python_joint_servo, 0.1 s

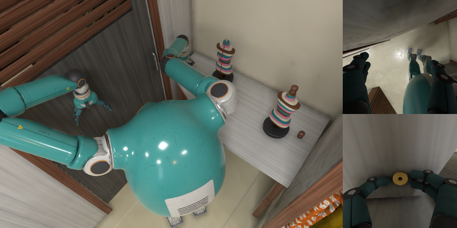R joints 94 -4 123 59 -91 -70 -155, 568 -296 0, 0 0 -100, -44 90 0, 40, tips 0 -29 130, 12 28 131, -12 28 130. L joints -6 140 33 137 -53 66 -29, 267 245 277, 6 8 -100, 6 -100 -8, 126, tips 0 75 145, 12 -74 147, -12 -74 147. Torso joints 485. Base. Camera -437 67 1113, 55 -13 -82, -37 -92 -10
right.servo_j([1.646, -0.069, 2.146, 1.031, -1.590, -1.217, -2.701])
right.gripper.move(0.040)
right.move_thumb(0.000, -0.029, 0.130)
right.move_index(0.012, 0.028, 0.131)
right.move_middle(-0.012, 0.028, 0.130)
left.servo_j([-0.106, 2.438, 0.570, 2.390, -0.917, 1.145, -0.502])
left.gripper.move(0.126)
left.move_thumb(0.000, 0.075, 0.145)
left.move_index(0.012, -0.074, 0.147)
left.move_middle(-0.012, -0.074, 0.147)
torso.move(0.485)
base.move(0.000, 0.000, 0.000)

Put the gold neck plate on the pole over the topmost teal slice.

right.servo_j([1.645, -0.069, 2.147, 1.031, -1.590, -1.216, -2.701])
right.gripper.move(0.034)
right.move_thumb(0.000, -0.023, 0.130)
right.move_index(0.012, 0.023, 0.131)
right.move_middle(-0.012, 0.023, 0.130)
